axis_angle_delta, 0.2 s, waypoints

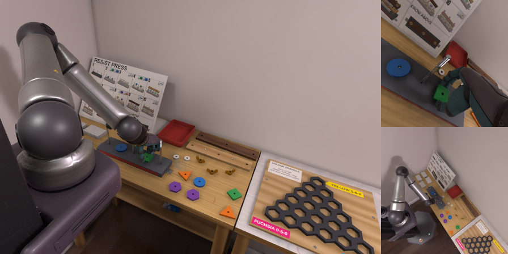R 434 26 38, 1 0 -100, 100 0 1, 36, tips 15 21 124, 24 71 125, 6 71 125, -10 42 57, -22 41 52. Base. Camera -204 -398 700, 77 30 -56, 41 -91 8

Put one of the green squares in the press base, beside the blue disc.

position: 0.0 0.0 0.0; rotation: -0.51 -0.41 -0.76 0.1; gripper: 2.1; thumb: 0.0 0.5 0.0; index: 0.0 -0.2 0.0; middle: 0.0 -0.3 0.0; ring: 0.0 0.0 0.0; little: 0.0 0.0 0.0
base: 0.0 0.0 0.0
